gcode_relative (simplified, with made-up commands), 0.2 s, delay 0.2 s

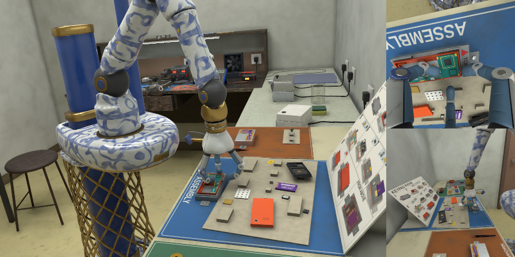R 417 105 21, 1 2 -100, 14 99 2, 45, tips 0 -30 133, 26 15 133, -26 15 133. Base. Camera 1035 -498 474, -73 61 -32, 66 74 -10

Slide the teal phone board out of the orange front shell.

G91 G1 X-0.6 Y1.5 Z0.2 A0.0 B0.0 C0.0 S41.1
M100 (index) -0.9 -0.5 -0.3
